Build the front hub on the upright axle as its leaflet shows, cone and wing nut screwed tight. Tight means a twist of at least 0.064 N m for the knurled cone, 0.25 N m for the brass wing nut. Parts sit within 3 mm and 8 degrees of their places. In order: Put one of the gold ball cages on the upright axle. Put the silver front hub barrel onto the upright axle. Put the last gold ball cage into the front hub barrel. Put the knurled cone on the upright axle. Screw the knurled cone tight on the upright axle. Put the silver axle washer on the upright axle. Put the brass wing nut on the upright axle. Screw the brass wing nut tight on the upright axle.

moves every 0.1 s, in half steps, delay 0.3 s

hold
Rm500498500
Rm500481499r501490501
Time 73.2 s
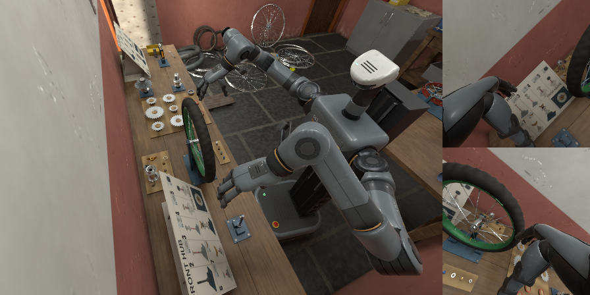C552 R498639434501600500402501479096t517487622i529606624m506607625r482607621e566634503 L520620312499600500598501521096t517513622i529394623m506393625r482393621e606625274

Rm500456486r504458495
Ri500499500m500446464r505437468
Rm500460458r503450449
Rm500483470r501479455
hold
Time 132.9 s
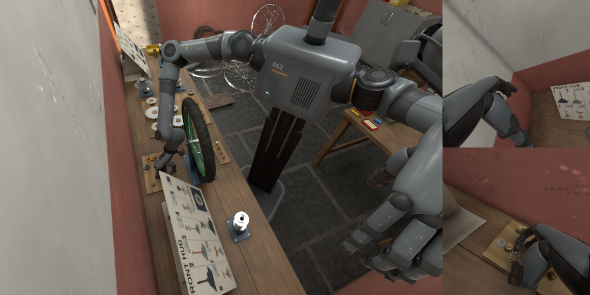C552 R444720377520595476410508457011t517527608i525564609m506544566r486543558e458603454 L552562275499600500556501583096t517513622i529394623m506393625r482393621e640567307

R482422479509528491500
R480408478508524493500
R482398483508516498500
R485394490506506501500
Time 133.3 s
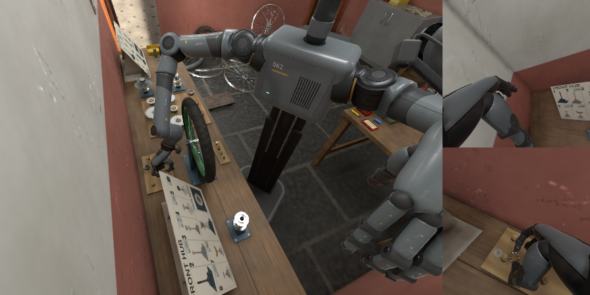C552 R442710375520595477407512466010t516527608i525563609m506544564r486543557e457596454 L552562275499600500556501583096t517513622i529394623m506393625r482393621e640567307

R487394495504496505500
R488392498505488507500
R491390500504484509500
R500394496502482508500
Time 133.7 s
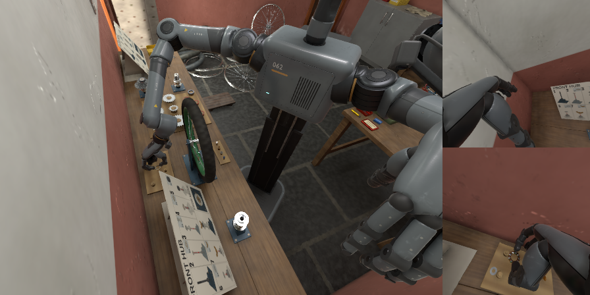C552 R438688371519596480403515479010t516527608i525563609m506544564r486543557e456584456 L552562275499600500556501583096t517513622i529394623m506393625r482393621e640567307

R513398484502480508500
R532410470502482505500
R551426452499488502500
R564448439496494498500
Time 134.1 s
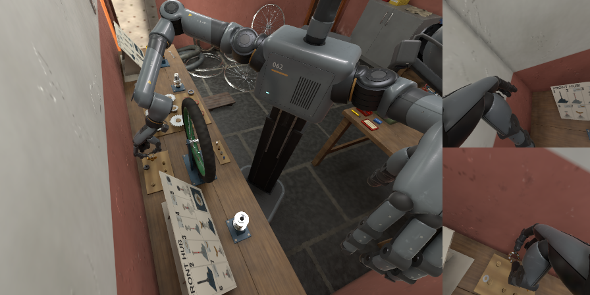C552 R436664370515598484405509470010t516527608i525563609m506544564r486543557e460572464 L552562275499600500556501583096t517513622i529394623m506393625r482393621e640567307

R573468432496498495500e480512457
R576482430497500494500e476518444
R581492430497502494500e475524432
R583500431495502493500e478530427
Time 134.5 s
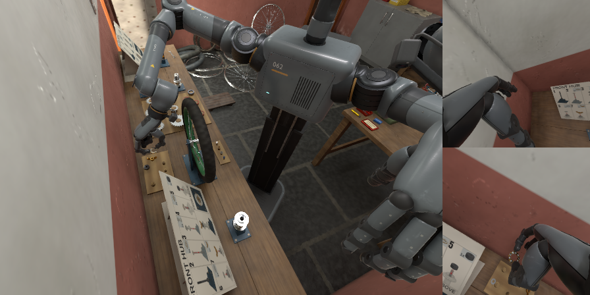C552 R446648361514598485408507461010t516527608i525563609m506544564r486543557e460569463 L552562275499600500556501583096t517513622i529394623m506393625r482393621e640567307

R585504435495500493500t503506498m500501499r500500499e484532421
R587508440496500495500e488530421
R589510444495500497500
R593516450496498498500
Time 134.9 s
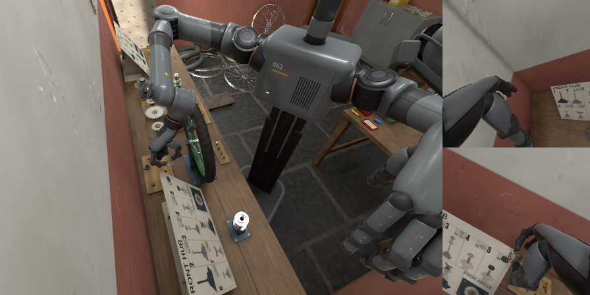C552 R464646346519596482408510461010t516527608i525563609m506544564r486543557e455574448 L552562275499600500556501583096t517513622i529394623m506393625r482393621e640567307

R596520456496496498500
R597524463496494498500
R598528469497492501500
R600532474496490503500
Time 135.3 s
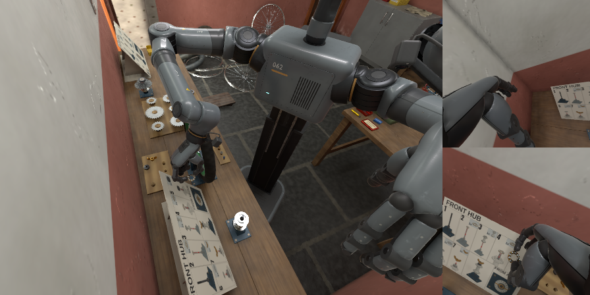C552 R484648333522595479409512460011t518527608i525563609m506545563r486543556e454581430 L552562275499600500556501583096t517513622i529394623m506393625r482393621e640567307

R598534478496490503500
R596538477498490504500
R592544477498490504500
R573548474497492501500
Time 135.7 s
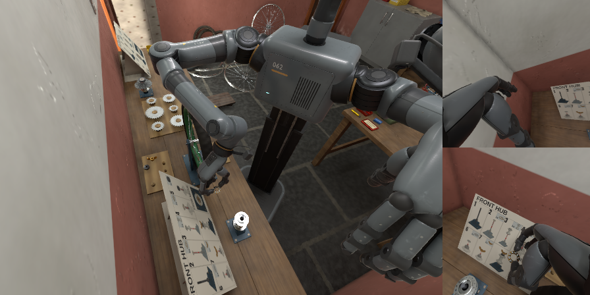C552 R506654326522595478411511455011t518527608i525563609m506545563r486543556e457589413 L552562275499600500556501583096t517513622i529394623m506393625r482393621e640567307

R547552468496496498500
R521548470496498498500
R503538477496500498500
R497524485
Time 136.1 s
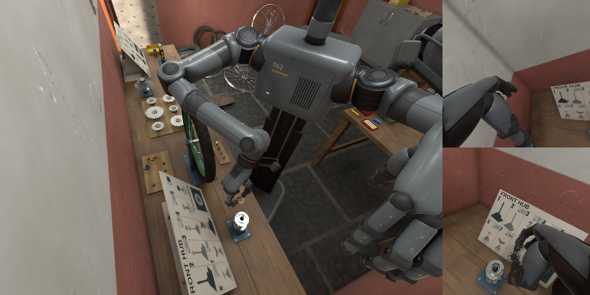C552 R525664321522595478415508449011t518527608i525563609m506545563r486543556e466597397 L552562275499600500556501583096t517513622i529394623m506393625r482393621e640567307

hold
hold
hold
hold
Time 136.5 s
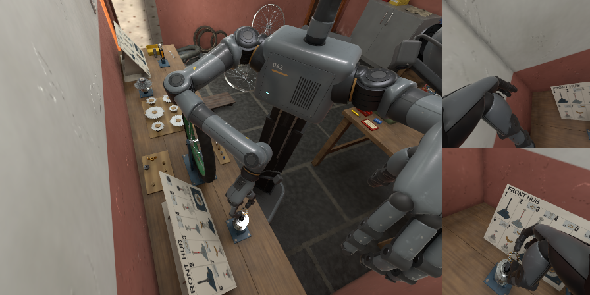C552 R528672315523594477415508448011t518527608i525563609m506545563r486543556e470602393 L552562275499600500556501583096t517513622i529394623m506393625r482393621e640567307

hold
R500500500e501468485
Re504434471
Re513420464
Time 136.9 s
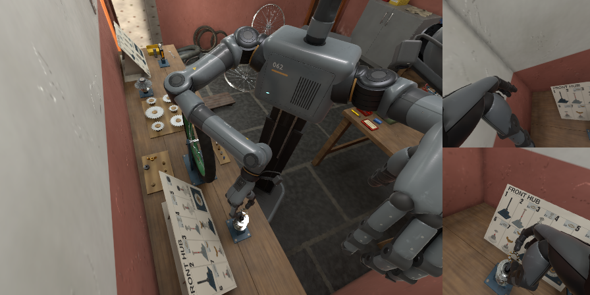C552 R528672315523594476415508448011t518527608i525563609m506545563r486543556e470602394 L552562275499600500556501583096t517513622i529394623m506393625r482393621e640567307

R503498499e520420463
R503498499501500498500e523422465
Re530420469
Re537422470
